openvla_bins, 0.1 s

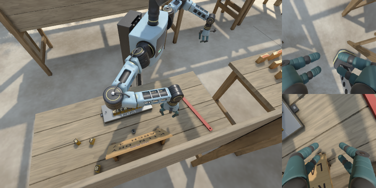R 174 117 889, 1 55 84, 98 17 -12, 50, tips 19 -33 132, 19 33 132, -19 32 132, -19 -32 132. L 595 -516 1373, 1 55 84, 0 84 -55, 35, tips 19 26 110, 19 -26 110, -19 -26 110, -19 26 110. Base. Camera 1791, -1 -55 -84

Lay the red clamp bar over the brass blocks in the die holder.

128 128 128 128 128 128 238 128 122 127 128 135 127 128 135 127 128 121 127 128 128 128 128 128 128 79 128 128 128 128 128 128 128 128 128 128 128 128 128 128 128
